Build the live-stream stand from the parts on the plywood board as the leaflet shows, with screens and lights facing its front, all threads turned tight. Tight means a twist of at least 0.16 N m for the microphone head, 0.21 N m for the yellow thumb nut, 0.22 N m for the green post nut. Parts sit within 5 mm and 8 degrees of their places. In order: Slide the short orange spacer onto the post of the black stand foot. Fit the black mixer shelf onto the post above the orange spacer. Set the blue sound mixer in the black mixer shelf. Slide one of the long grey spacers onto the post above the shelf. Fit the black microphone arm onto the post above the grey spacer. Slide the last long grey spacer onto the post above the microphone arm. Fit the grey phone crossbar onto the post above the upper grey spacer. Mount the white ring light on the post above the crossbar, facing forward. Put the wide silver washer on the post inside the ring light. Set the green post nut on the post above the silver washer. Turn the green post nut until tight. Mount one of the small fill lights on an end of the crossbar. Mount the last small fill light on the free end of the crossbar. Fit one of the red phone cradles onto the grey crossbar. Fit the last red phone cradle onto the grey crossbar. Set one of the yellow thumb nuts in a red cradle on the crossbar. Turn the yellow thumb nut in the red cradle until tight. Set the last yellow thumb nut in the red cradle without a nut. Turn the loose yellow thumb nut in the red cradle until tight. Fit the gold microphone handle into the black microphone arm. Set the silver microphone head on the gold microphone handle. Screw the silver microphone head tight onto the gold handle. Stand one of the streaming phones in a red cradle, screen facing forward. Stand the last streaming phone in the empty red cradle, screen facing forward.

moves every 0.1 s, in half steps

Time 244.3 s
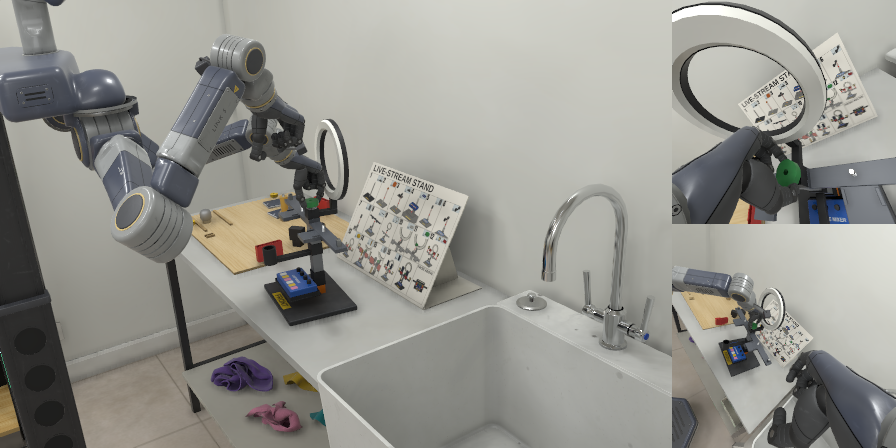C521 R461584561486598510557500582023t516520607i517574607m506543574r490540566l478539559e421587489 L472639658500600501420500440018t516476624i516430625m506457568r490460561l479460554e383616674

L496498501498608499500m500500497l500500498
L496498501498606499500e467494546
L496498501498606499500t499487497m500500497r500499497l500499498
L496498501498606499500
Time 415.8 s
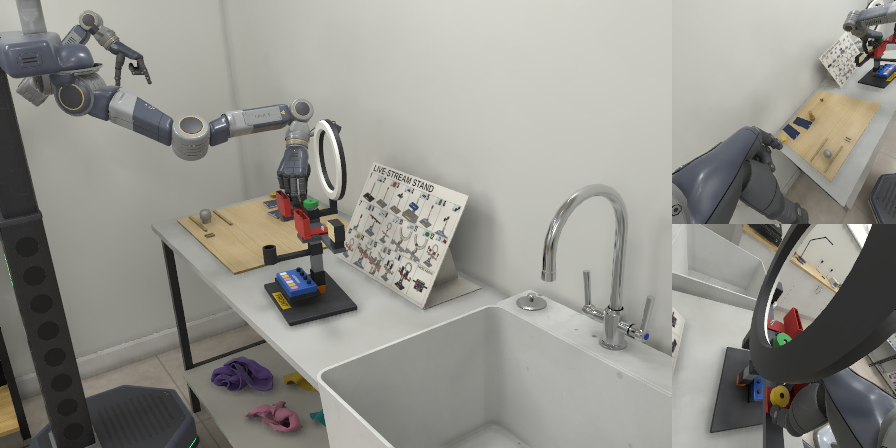C521 R465646679499600500483499401026t515527624i524567625m507569625r490540560l479540554e399597672 L322584836501598482400499491062t515505624i515401626m506456574r490460566l479460559e237583837

R497498497502426499500e468524430
R497498497500402500500t500497500i500503500m500501500r500500502l501500501
R498500499500394500500l500500502e447520407
R498500501500392500500m501500500r500501503
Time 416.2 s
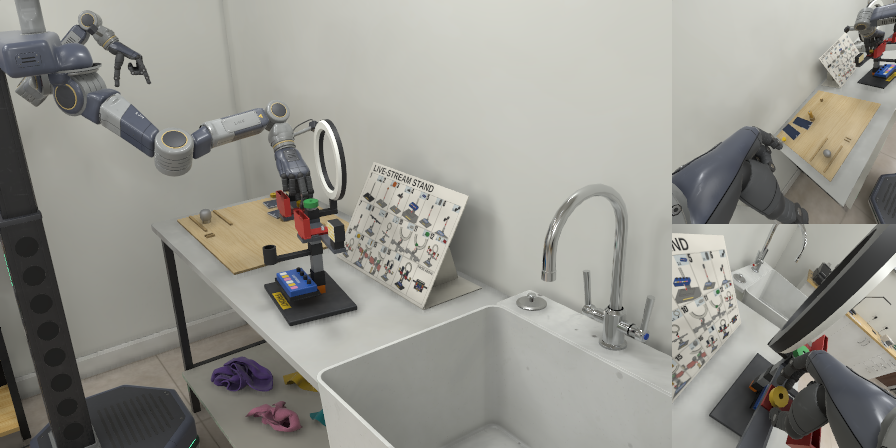C521 R465646678499600499548500412033t515523624i524571625m506571625r490540562l479540555e390602654 L322584836501598482400500491062t515505624i515401626m506456574r490460566l479460559e237583836

R498500501502390499500t500501500i500499500r500500504l500499504
R498500501502390499500t500504500i500495500m500496500e433504421
R498498499502392499500
R499496496501420498500t500504500i500495500m499495500
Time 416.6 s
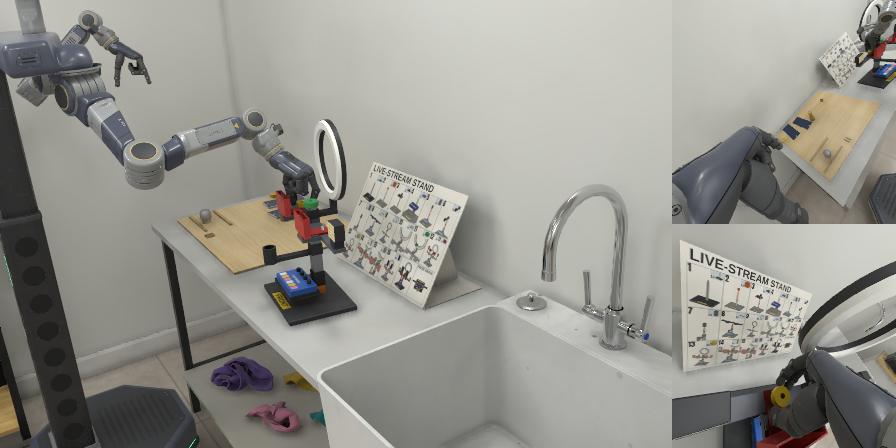C521 R464646679499600499597501477027t515526624i524567625m507569625r490540566l479539559e376603637 L322584836501598482400500491062t515505624i515401626m506456574r490460566l479460559e237583837

R501496498501466498500t500503500m500501500
R500498500m500499500
Rt501507498i499497499m500497499r500500498l500501498
R499500498500530500500t501506498r500500497l501500497e513500511
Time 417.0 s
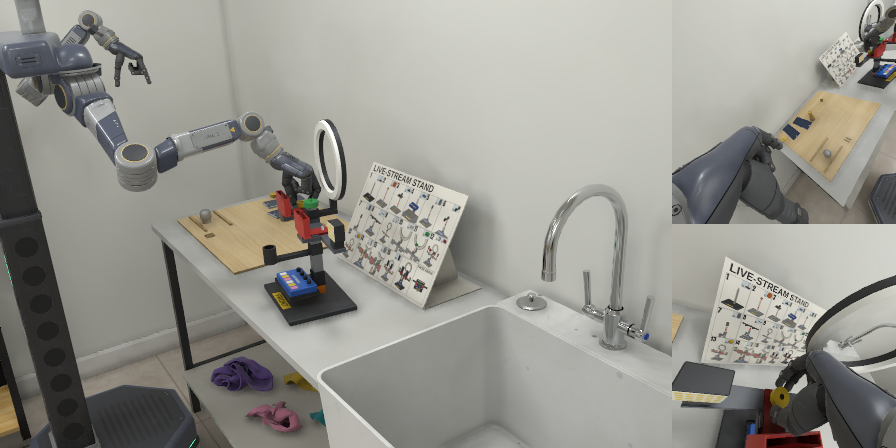C521 R464646679500600499600500492024t515527624i524565625m506567625r490540565l479539559e374603635 L322584836501598482400499491062t515505624i515401626m506456574r490460566l479460559e237583837

R499500498500574500500t501506499i499497499
R499498498500600500500t501506499i500496499m500496499r500500497l501501497e556502559
R499500498500608500500t501508499r500500497l500500497
R499500498500612500500t501509498i499495499m500495499e567490585
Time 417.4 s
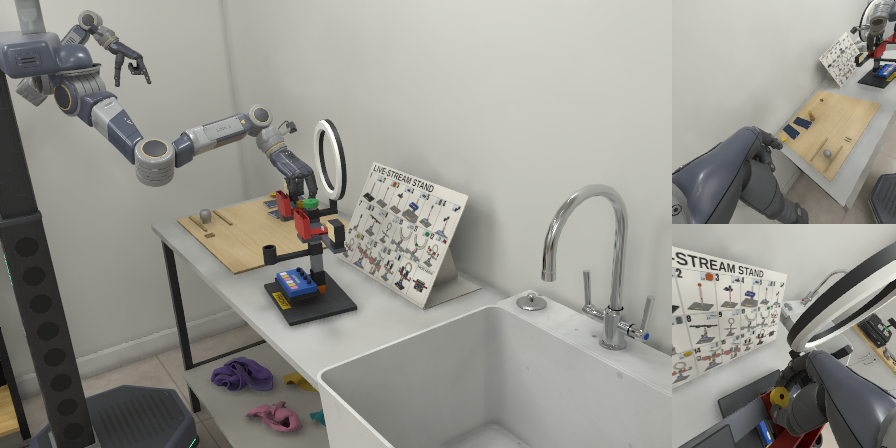C521 R465646679500600500574500432022t514528624i524564625m507566625r491540561l479540555e384604647 L322584836501598482400499491062t515505624i515401626m506456574r490460566l479460559e237583837

R498498499500612500500t501511497r499500498l500500498
R498498499498608501500t501505499i499498499m500498499r500500499l500501500
R497500497499604502500t500499500i501500500m500500499r500500501l500501501e554464599
R496498499500582500500t500498500i501502500m500502500
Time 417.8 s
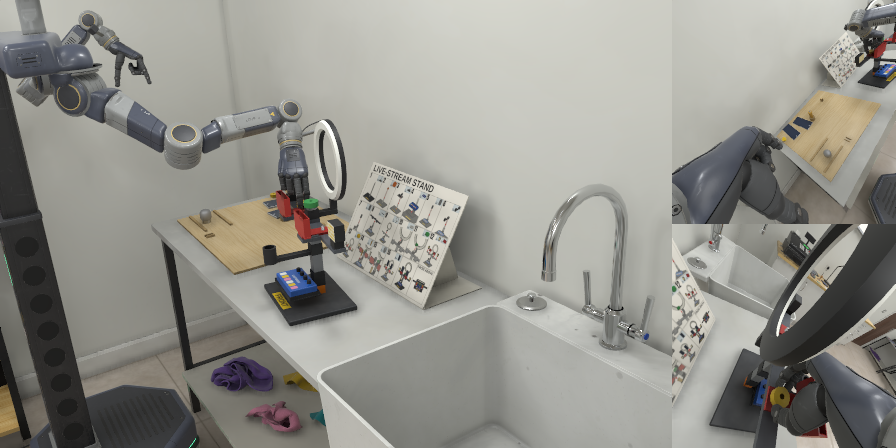C521 R465646678499600500500500400023t514528624i524564625m507567625r490540560l479540554e397599667 L322584836501598482400499491062t515505624i515401626m506456574r490460566l479460559e237583837

R496498499500540500500t500497500i500503500m500503500
Rt501496500i500504500m500504500
Ri500503500
Rt500497500m500501500
